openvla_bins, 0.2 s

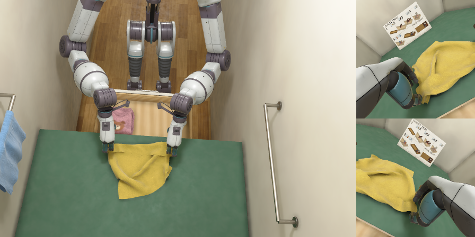R -328 115 1620, -11 46 88, -2 88 -47, 34, tips 21 32 153, 29 86 154, 6 86 154. L -36 134 1644, -12 46 88, 4 -88 47, 35, tips 22 -31 153, 30 -87 155, 6 -85 154. Base. Camera 2385, 11 -45 -88

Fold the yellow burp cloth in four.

126 132 136 128 128 128 76 128 126 128 129 130 128 128 128 128 126 131 138 129 127 125 71 128 130 129 128 129 129 128 127 129 128 128 128
